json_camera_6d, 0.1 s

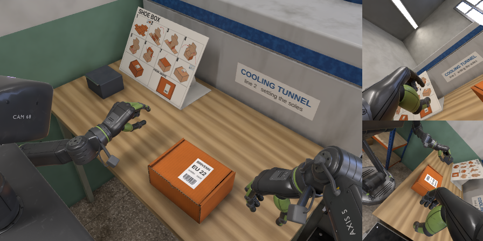R 189 204 651, 9 79 61, -73 -36 58, 46, tips 15 16 125, 21 77 126, 4 78 125, -12 78 122, -28 80 109. L -114 -14 929, 59 -5 81, -34 89 30, 17, tips 15 -25 124, 16 -69 125, 6 -44 74, -10 -40 66, -21 -39 59. Base. Camera 770, 0 -74 -67
{"right": {"position": [0.189, 0.204, 0.651], "rotation": [-0.681, 0.494, -0.541, -0.727, -0.365, 0.582], "gripper": 0.046, "thumb": [0.015, 0.016, 0.125], "index": [0.021, 0.077, 0.126], "middle": [0.004, 0.078, 0.125], "ring": [-0.012, 0.078, 0.122], "little": [-0.028, 0.080, 0.109]}, "left": {"position": [-0.114, -0.014, 0.929], "rotation": [0.734, 0.448, -0.510, -0.336, 0.893, 0.300], "gripper": 0.017, "thumb": [0.015, -0.025, 0.124], "index": [0.016, -0.069, 0.125], "middle": [0.006, -0.044, 0.074], "ring": [-0.010, -0.040, 0.066], "little": [-0.021, -0.039, 0.059]}, "base": [0.000, 0.000, 0.000]}

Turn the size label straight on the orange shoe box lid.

{"done": true}
